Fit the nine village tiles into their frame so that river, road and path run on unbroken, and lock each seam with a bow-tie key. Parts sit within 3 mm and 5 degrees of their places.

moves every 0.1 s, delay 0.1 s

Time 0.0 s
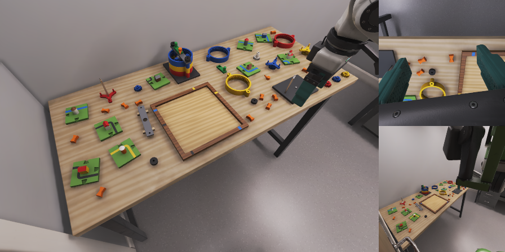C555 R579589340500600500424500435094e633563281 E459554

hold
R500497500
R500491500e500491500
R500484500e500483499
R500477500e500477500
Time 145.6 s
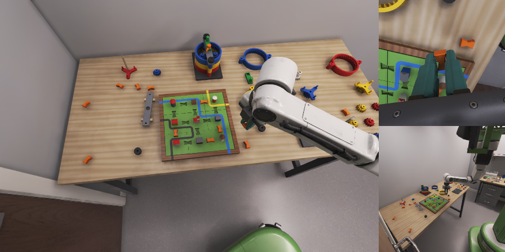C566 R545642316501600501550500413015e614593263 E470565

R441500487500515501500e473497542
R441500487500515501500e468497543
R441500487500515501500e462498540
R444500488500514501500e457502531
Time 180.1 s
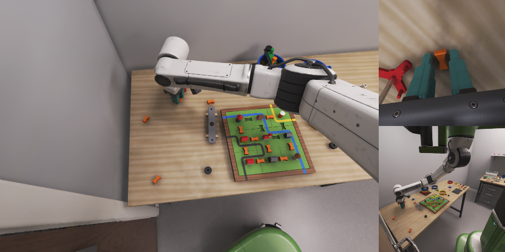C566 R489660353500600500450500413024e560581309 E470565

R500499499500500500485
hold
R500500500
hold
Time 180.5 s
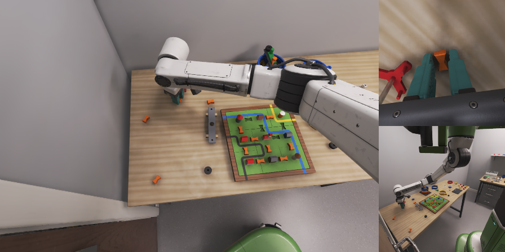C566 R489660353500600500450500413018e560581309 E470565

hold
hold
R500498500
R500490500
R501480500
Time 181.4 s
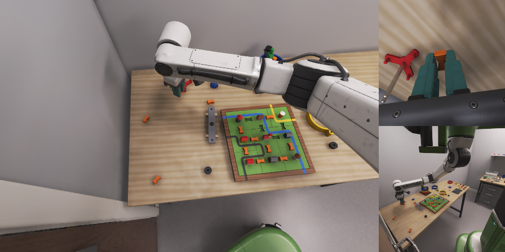C566 R491646352499600500452500412015e564580310 E470565

R542482485500489499500
R549491482499487500500
R553497481499485500500
R553499480499485499500
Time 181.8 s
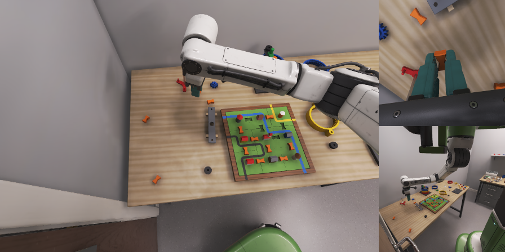C566 R509639346499600501468501405015e582581305 E470565

R553500480499486499500
R553501480499486500500
R554501480500485500500e541504462
R553502481500485499500e537504460
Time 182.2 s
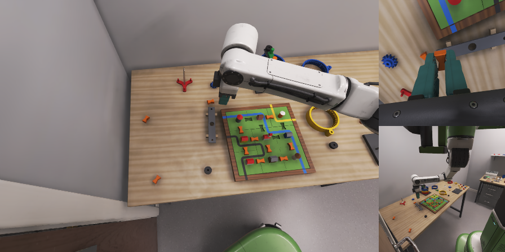C566 R532639337500600501489500401015e603580294 E470565

R549504482500487499500e531505460
R544507484499488500500e525506462
R530510488499492500500e516504473
R518511493500495499500e509500486
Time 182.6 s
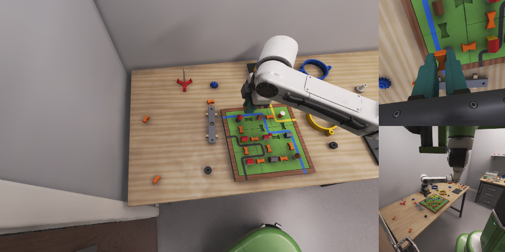C566 R552641330499600500508500400015e617583276 E470565

R508507497
hold
hold
hold
R501507501
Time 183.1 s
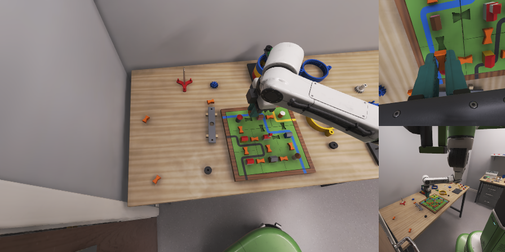C566 R555643329500600500511500401015e620583272 E470565

R502515501
R502522500
R501525500
R500520500
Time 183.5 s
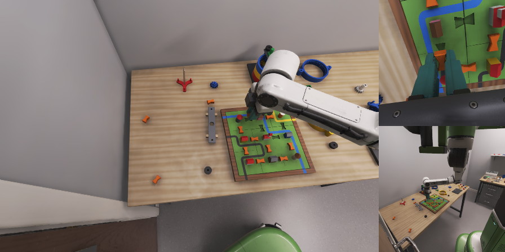C566 R556650329500600500511500401015e619584271 E470565

R501513500
R501508500
R500506500
hold
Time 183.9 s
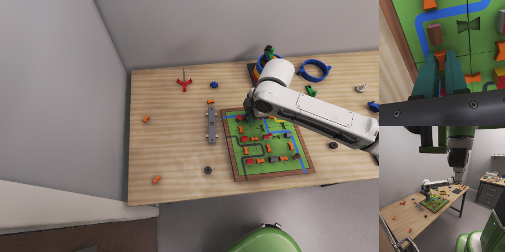C566 R556656329500600500511500401015e617586270 E470565

hold
hold
R500500500500500500510
R500500500500500500509
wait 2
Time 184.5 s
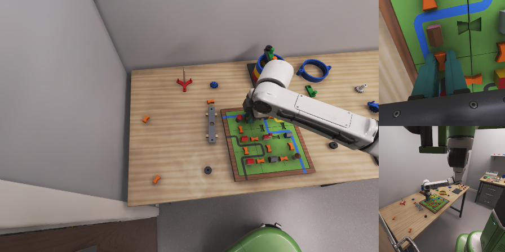C566 R556657329500600500511500401015e617587270 E470565

hold
hold
R500495499
R500487500
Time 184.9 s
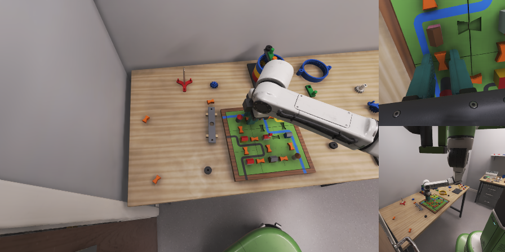C566 R556657329500600500511500401024e617587270 E470565

R496479503
R488474507
R477476514
R465482522500499500500
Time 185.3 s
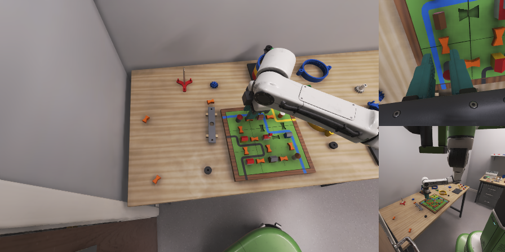C566 R552647332500600501511501401024e617585273 E470565

R456490527
R453496529500499500500
R454502528
R457507526500499501500
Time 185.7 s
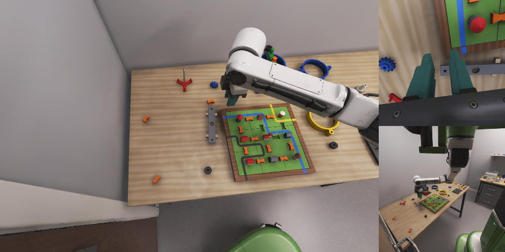C566 R534644343501600500512500401024e604584289 E470565

R467510520
R480512512
R491510506
R498505502
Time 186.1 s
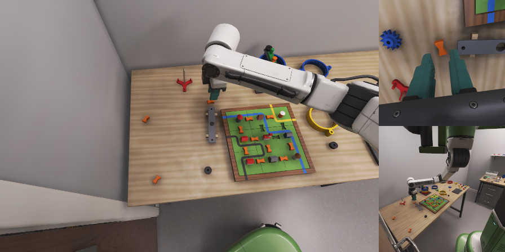C566 R521648350500600500513499401024e590584299 E470565

R500502501
hold
hold
R501503499500494500500
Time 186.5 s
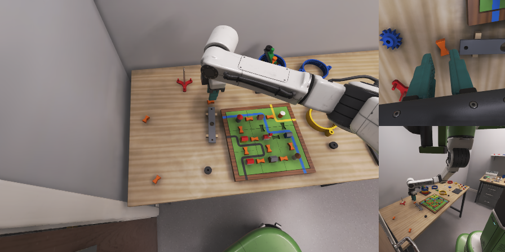C566 R521649351500600500513500401024e589584299 E470565

R501509499500489500500
R501518499500490500500
R500524499500494500500
R500521500
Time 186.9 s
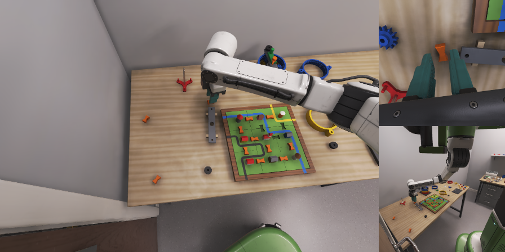C566 R521655350500600500525500403024e589584299 E470565

R500513500
R500505500
hold
hold
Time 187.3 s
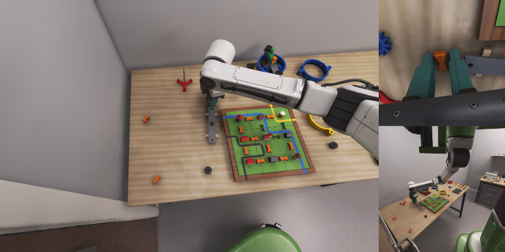C566 R521660350500600500526500404024e588586298 E470565

R500499500501499500485
hold
R500500500500500500500
hold
hold
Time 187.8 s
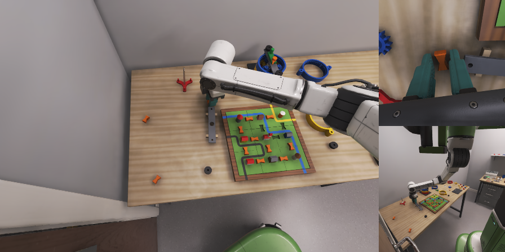C566 R521660350500600500527500404024e588586298 E470565

hold
hold
hold
R500494500
R500486500
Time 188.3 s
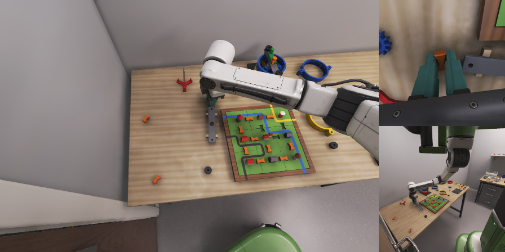C566 R521660350500600500527500404015e588586298 E470565

R502475500
R504466499
R512464498499501500500
R524468496499502500500
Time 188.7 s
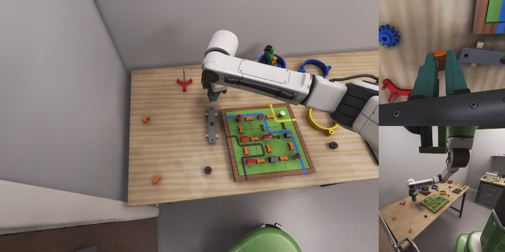C566 R522650350500600501527501404015e591583299 E470565

R537476493500502500500
R548485488500503499500
R552492483499504499500
R552497477499504500500
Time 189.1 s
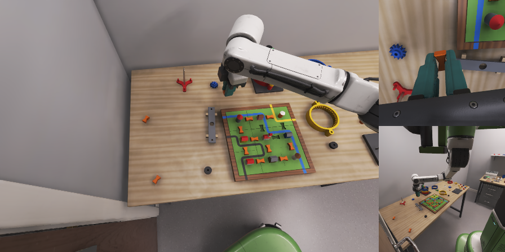C566 R537639347500600501523501403015e604579294 E470565

R550500472500503500500
R547500467500503500500e526514447
R543500463499504500500e520515444
R538501459499504499500
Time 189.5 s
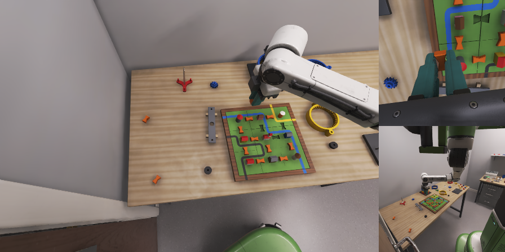C566 R559639336500600501518501402015e619582274 E470565

R534503457500503499500
R528506457500503500500
R520508465499503500500
R512510477
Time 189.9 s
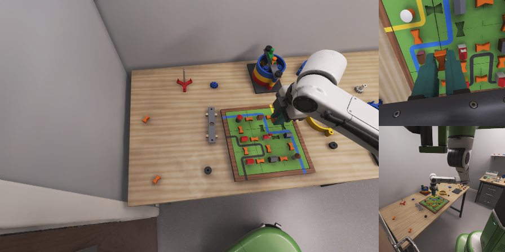C566 R574640318500600501513501401015e628583251 E470565

R506509488
hold
hold
hold
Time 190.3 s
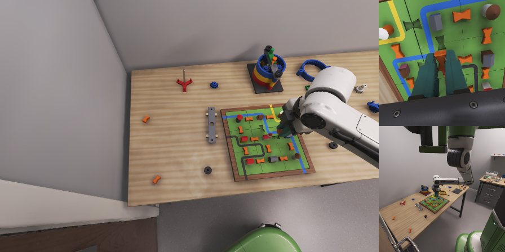C566 R577643311500600500512500401015e630582244 E470565

R502507500e494509494
R503516500e488517488
R503523500e488515489
R502525500
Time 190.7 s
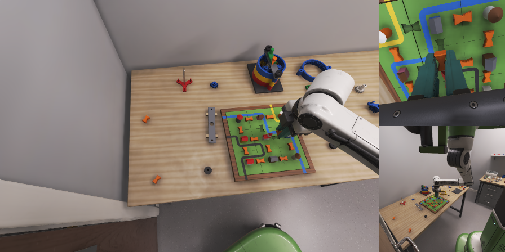C566 R578647311500600500511500401015e627586241 E470565

R501521500
R500514500
R500508500
R500506500
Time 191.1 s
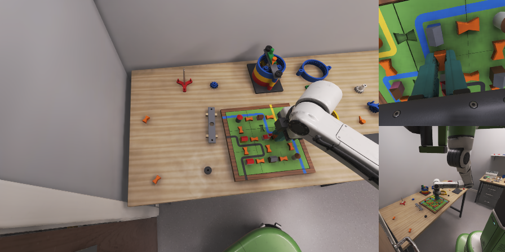C566 R578656311500600500512500401015e624589240 E470565

hold
hold
R500502499
R500499499
hold
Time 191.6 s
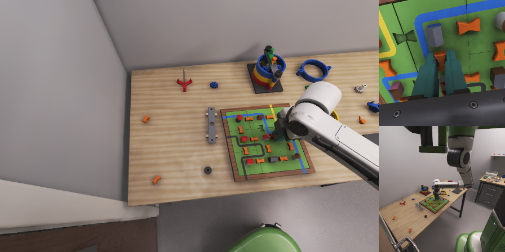C566 R578656311500600500512500401015e624589240 E470565

hold
R500500500
R500501500
R500502500
hold
R500503500
R500504500
R500505500
hold
R500506500
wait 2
R500499500
R500492500
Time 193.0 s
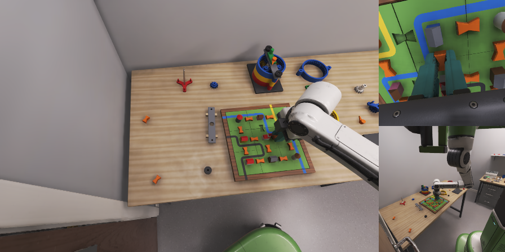C566 R578656311500600500512500401015e624589240 E470565

R499480500
R498472500
R498474500
R497481500
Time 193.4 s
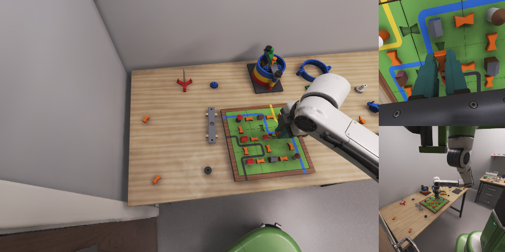C566 R578647311500600500511500401015e626587240 E470565

R498490500
hold
hold
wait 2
R501512500
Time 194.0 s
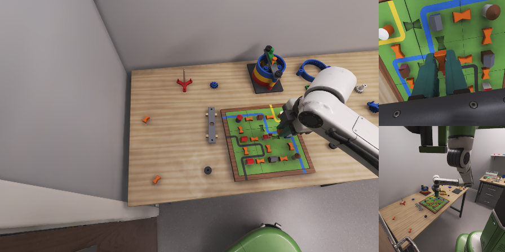C566 R577644311500600500511500401015e626587241 E470565

R503523501
R503527501
R501524500501500500500
R500518500
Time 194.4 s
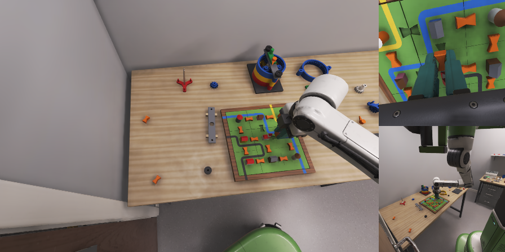C566 R578651312500600500511500401015e625588240 E470565

R500511500
R500505500
hold
hold
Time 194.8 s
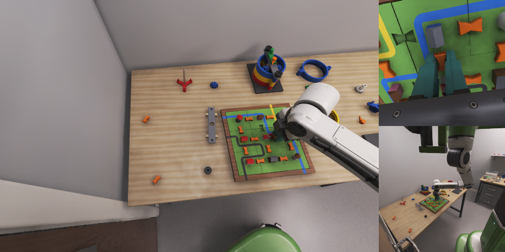C566 R578657312500600500512500401015e624589240 E470565

R500499500500500500510
R500500500500500500509
R500500500
hold
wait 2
